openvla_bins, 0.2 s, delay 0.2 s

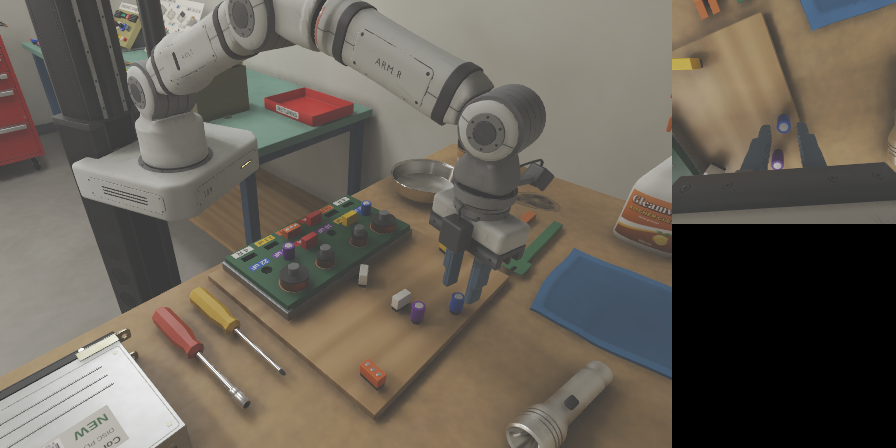R 167 81 574, -2 83 55, 52 48 -70, 29. Camera 443, 2 -83 -55

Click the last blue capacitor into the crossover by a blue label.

127 136 133 128 128 128 68
